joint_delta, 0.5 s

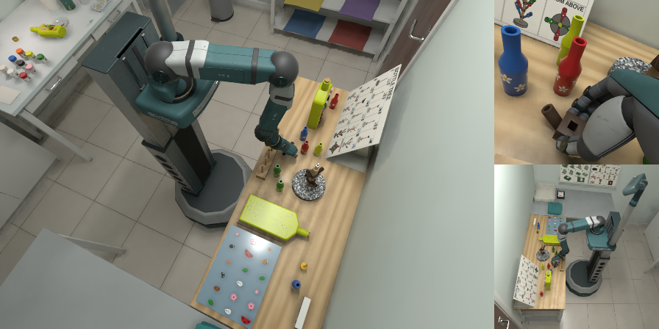R joints -18 85 109 -49 36, 439 158 26, -6 36 -93, 98 -18 -13, 26, tips 15 25 124, 22 66 126, 4 66 125. Torso joints 858. Base. Camera 550 -421 1163, -21 35 -91, 91 41 -6

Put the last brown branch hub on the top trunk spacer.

R441380624472577485t501513497i499489497m500496498 B500500500
